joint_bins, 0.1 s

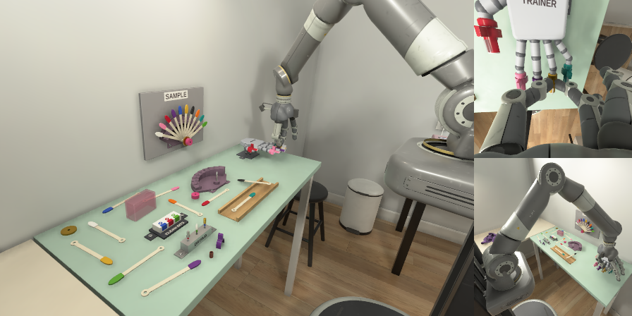R joints -10 41 -27 100 4 49 43, 617 -132 89, 2 -11 -99, 18 -98 11, 0, tips 0 -11 175, 30 95 176, 0 11 177, -30 96 176. Torso joints 757. Camera 63 788 423, 61 -70 -37, -74 -67 6

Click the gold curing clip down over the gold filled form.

128 128 128 128 128 127 128 0 128 128 128 128 128 128 128 128 128 128 128 128 128
